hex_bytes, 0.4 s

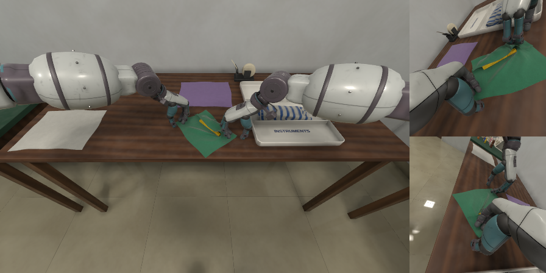R 132 497 448, 11 99 -5, -93 12 34, 37, tips 22 30 153, 30 87 155, 6 87 154. L -122 498 528, -9 99 -9, -68 -13 -72, 25, tips 21 -35 153, 30 -81 155, 6 -81 154. Base. Head 0 49. Camera 1321, 0 75 66, 100 0 0

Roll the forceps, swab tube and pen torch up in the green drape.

7EF7FF8007FC7FA7E4AE68008008008008008007FD7F380080480C8027EF8147CCC8D8008008008018057F1800800800800800800800800
